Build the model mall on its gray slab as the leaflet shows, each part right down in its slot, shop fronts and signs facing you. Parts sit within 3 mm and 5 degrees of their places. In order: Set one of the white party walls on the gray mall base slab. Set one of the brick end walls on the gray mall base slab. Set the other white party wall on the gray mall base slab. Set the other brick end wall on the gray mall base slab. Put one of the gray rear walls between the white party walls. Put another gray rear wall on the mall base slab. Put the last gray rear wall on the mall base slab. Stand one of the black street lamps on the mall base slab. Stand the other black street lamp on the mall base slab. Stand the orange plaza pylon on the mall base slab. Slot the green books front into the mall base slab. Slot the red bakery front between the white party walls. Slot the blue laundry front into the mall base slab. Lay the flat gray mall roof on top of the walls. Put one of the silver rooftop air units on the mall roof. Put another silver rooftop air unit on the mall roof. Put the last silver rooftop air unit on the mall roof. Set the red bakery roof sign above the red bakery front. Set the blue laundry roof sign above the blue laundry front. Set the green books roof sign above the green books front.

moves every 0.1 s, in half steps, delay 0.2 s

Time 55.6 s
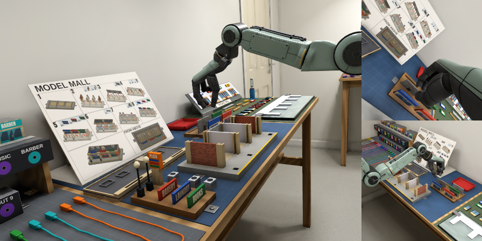C512 R523538505510597523416496554014t519540649i531572650m508572650r487548579e607502425

R504514602502502499500
R503516596
R503518582501502502500
R501520554
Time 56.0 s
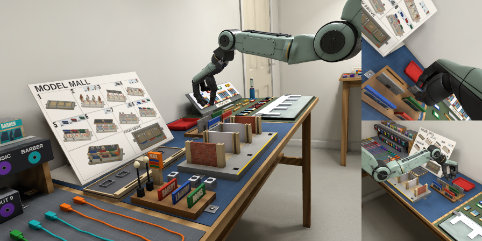C512 R524541528511597523416497555014t519540649i531572650m508572650r487548579e602492440

R500518529
R499512510
hold
hold
